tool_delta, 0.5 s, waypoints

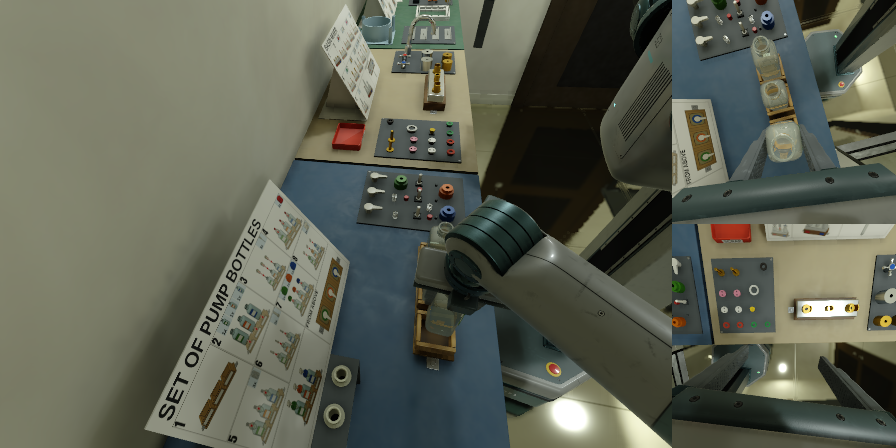R 412 385 1045, 0 100 0, 36 0 93, 128. L 160 517 245, 8 97 22, 95 0 -31, 52. Base. Camera 662, -5 77 64, 100 7 0

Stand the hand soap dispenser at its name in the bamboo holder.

R500500500500500500500 L494500522503500488490 B500500500
